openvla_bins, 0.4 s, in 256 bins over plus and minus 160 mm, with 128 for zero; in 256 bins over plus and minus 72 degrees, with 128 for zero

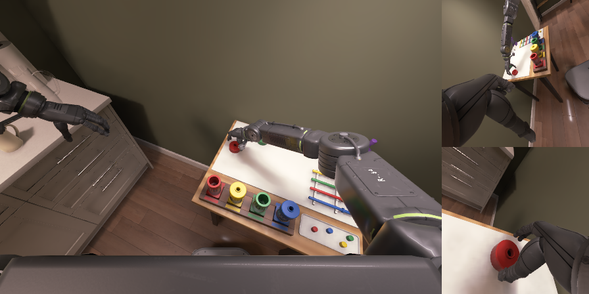R 71 -15 825, 0 57 82, -65 -63 44, 70, tips 13 -1 104, 20 82 106, 6 81 105, -8 34 55, -18 33 50. L -390 -33 497, -1 57 82, -97 21 -16, 81, tips 13 10 103, 18 -89 104, 3 -90 105, -11 -90 102, -24 -88 86. Base. Head 0 55. Camera 1557, 0 -57 -82

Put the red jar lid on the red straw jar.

128 134 137 128 128 128 178 128 134 128 128 123 128 128 123 128 128 128 128 128 128 128 128 128 128 128 128 128 255 128 128 128 128 128 128 128 128 128 128 128 128 128 128 128 128 128 128 128 128
